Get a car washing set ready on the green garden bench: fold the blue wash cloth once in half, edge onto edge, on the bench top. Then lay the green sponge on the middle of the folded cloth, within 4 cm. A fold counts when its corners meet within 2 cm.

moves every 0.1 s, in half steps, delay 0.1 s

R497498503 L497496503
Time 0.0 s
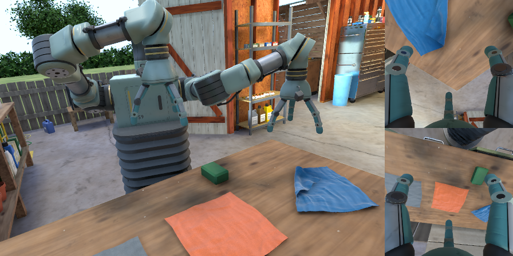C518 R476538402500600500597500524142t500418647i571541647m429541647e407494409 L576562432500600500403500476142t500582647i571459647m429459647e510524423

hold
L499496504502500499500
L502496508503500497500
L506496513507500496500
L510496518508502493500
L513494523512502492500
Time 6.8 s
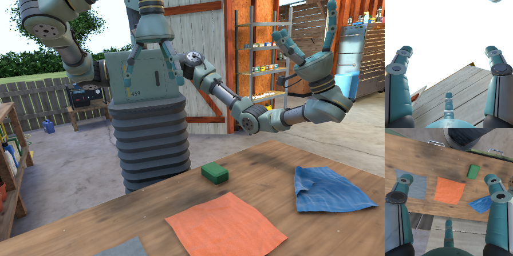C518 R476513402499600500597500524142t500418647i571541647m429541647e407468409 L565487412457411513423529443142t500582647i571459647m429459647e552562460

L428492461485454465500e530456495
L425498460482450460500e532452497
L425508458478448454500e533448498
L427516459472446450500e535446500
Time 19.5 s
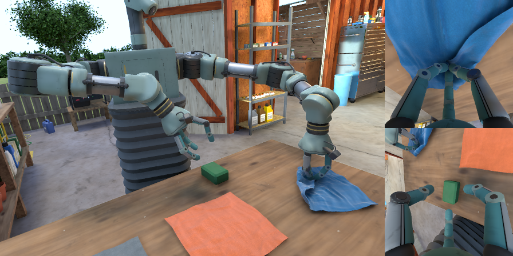C518 R499568414559581504419559494067t500459646i536521647m464521647e397505396 L588599415500600500417500445003t500508648i509494648m491495648e581527484

Lt500484491i484510489m519511488
hold
Lt500485492m518512488
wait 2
L491486505
L483474507
L476462509
L472454511
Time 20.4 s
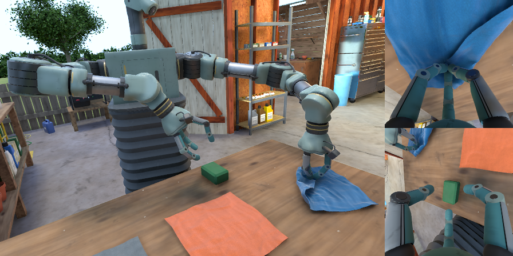C518 R499569414559581504419559494067t500459646i536521647m464521647e397505396 L587599415500600500417500445002t500507648i508493648m492493648e581526485

L472456512
L476460511
hold
L491484505
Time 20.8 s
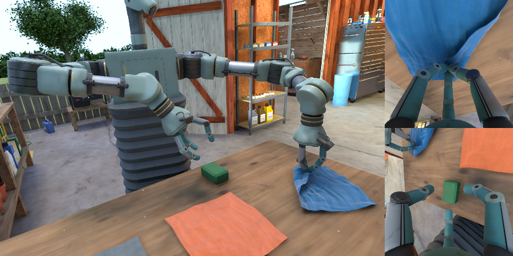C518 R499568414559581504419559494067t500459646i536521647m464521647e397505396 L583593416500600500417500444002t500507648i508493648m492493648e583524487

hold
hold
hold
hold
L480498508
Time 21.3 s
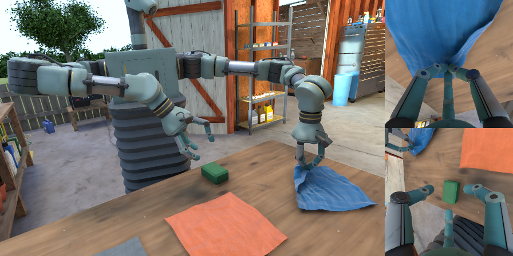C518 R499569414559581504419559494067t500459646i536521647m464521647e397505396 L582591417500600500417500445002t500507648i508493648m492493648e583523487

L461502516
L442506524
L431508527
L425508529
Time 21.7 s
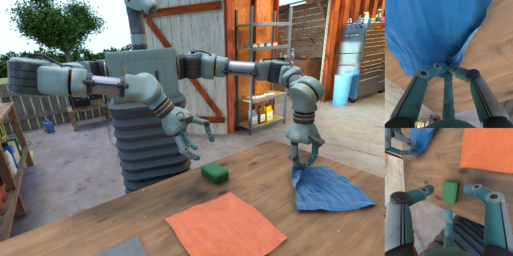C518 R499569414559581504419559494067t500459646i536521647m464521647e397505396 L577592419500600500417500445002t500507648i508493648m492493648e583523488

L424510531
L426510533
L427510535
L428508538
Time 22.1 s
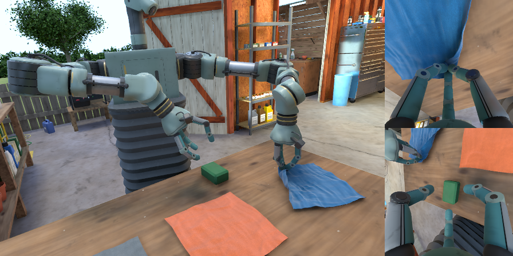C518 R499568414559581504419559494067t500459646i536521647m464521647e397505396 L566594423500600500417500445002t500507648i508493648m492493648e584524491

L430508540
L432506544
L432508545
L433506547
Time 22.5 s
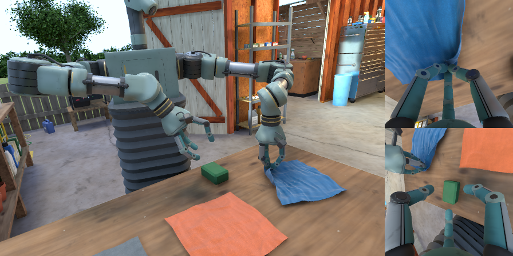C518 R499568414559581504419559494067t500459646i536521647m464521647e397505396 L556595429500600500417500445002t500507648i508493648m492493648e584526493

L435506547
L442504544
L451504538
L466502527
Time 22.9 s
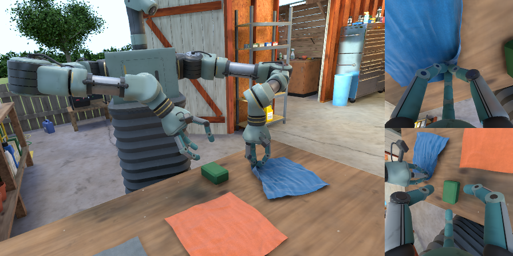C518 R499568414559581504419559494067t500459646i536521647m464521647e397505396 L546597436500600500417500445002t500507648i508493648m492493648e584527494

hold
hold
hold
hold
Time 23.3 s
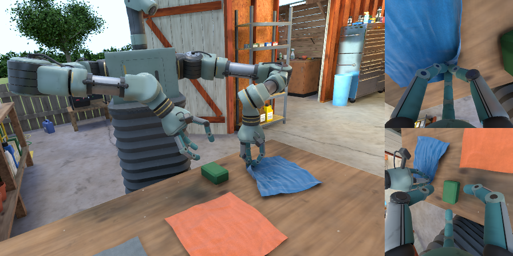C518 R499569414559581504419559494067t500459646i536521647m464521647e397505396 L543597438500600500417500444002t500507648i508493648m492493648e584528495

L493494504496502493500
L487490506494502487500e497494484
L480484510489502476500
L474478512486500469500
L471474513483500463500
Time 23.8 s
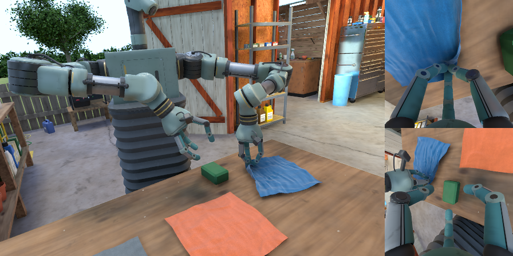C518 R499569414559581504419559494067t500459646i536521647m464521647e397505396 L543597439505600498416503445002t500507648i508493648m492493648e584527494

L469474514482500460500
L471476513483500463500e479488429
L469478509484500467500e477462415
L475482507488500472500e475434409
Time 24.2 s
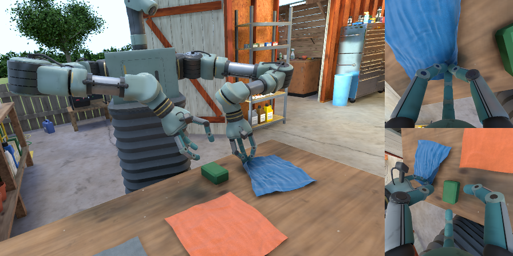C518 R499568414559581504419559494067t500459646i536521647m464521647e397505396 L539593440524596489418514444002t500507648i508493648m492493648e582527486

L481484508489500478500e469418411
L490486507493500483500e472424429
Le480448454
hold
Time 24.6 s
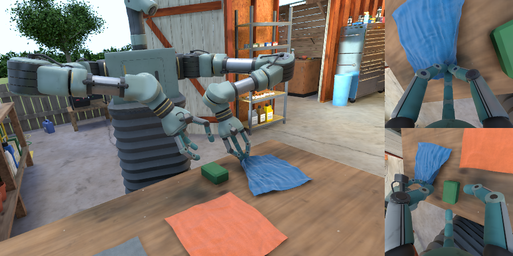C518 R499569414559581504419559494067t500459646i536521647m464521647e397505396 L536591441536591482420521443002t500507648i508493648m492493648e578516473

L497496505
hold
hold
hold
